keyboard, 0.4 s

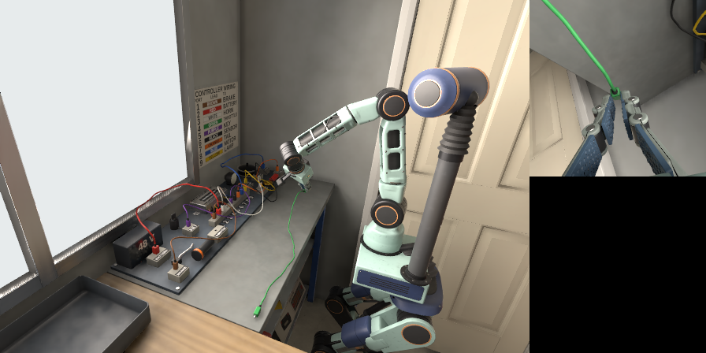R 191 550 1151, 32 73 60, -73 -21 65, 12. Base. Camera 678, 1 40 91, 100 -3 0

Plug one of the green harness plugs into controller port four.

> a79 r47 s25 k9 e13 j23 x12
